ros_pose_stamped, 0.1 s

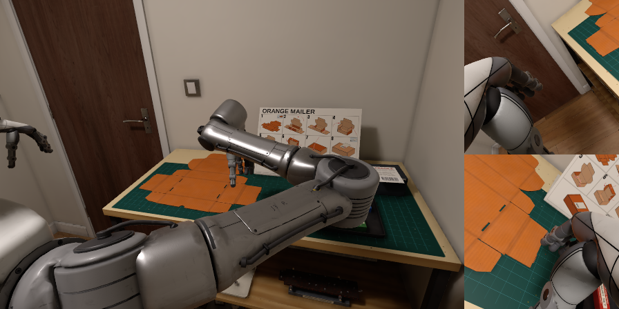R 645 -212 1004, -17 1 -98, 98 -6 -17, 104, tips 9 -10 133, 25 112 135, 6 113 135, -11 113 131. L 495 459 1099, 0 0 -100, -100 0 0, 104, tips 9 10 133, 25 -112 135, 7 -113 135, -11 -113 131. Base. Camera -66 -444 1419, 86 30 -41, 29 -95 -7
right_pose: {position: {x: 0.6454, y: -0.2122, z: 1.0044}, orientation: {x: -0.725, y: -0.683, z: 0.059, w: 0.064}}
right_gripper: {position: 0.1037}
right_thumb: {thumb_x: 0.0087, thumb_y: -0.0101, thumb_z: 0.1330}
right_index: {index_x: 0.0249, index_y: 0.1124, index_z: 0.1349}
right_middle: {middle_x: 0.0065, middle_y: 0.1128, middle_z: 0.1353}
right_ring: {ring_x: -0.0114, ring_y: 0.1132, ring_z: 0.1313}
left_pose: {position: {x: 0.4952, y: 0.4585, z: 1.0992}, orientation: {x: 0.707, y: -0.707, z: 0.000, w: 0.001}}
left_gripper: {position: 0.1037}
left_thumb: {thumb_x: 0.0088, thumb_y: 0.0099, thumb_z: 0.1331}
left_index: {index_x: 0.0249, index_y: -0.1125, index_z: 0.1348}
left_middle: {middle_x: 0.0065, middle_y: -0.1126, middle_z: 0.1353}
left_ring: {ring_x: -0.0114, ring_y: -0.1132, ring_z: 0.1313}
base: {forward: 0.0000, left: 0.0000, turn_left: 0.000}

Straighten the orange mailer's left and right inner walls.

right_pose: {position: {x: 0.6629, y: -0.2122, z: 0.9980}, orientation: {x: -0.725, y: -0.683, z: 0.059, w: 0.064}}
right_thumb: {thumb_x: 0.0088, thumb_y: -0.0099, thumb_z: 0.1331}
right_index: {index_x: 0.0249, index_y: 0.1122, index_z: 0.1349}
right_middle: {middle_x: 0.0065, middle_y: 0.1127, middle_z: 0.1354}
right_ring: {ring_x: -0.0114, ring_y: 0.1130, ring_z: 0.1314}
left_pose: {position: {x: 0.5277, y: 0.4348, z: 1.0842}, orientation: {x: 0.704, y: -0.710, z: -0.005, w: 0.005}}
base: {forward: 0.0001, left: 0.0000, turn_left: 0.000}
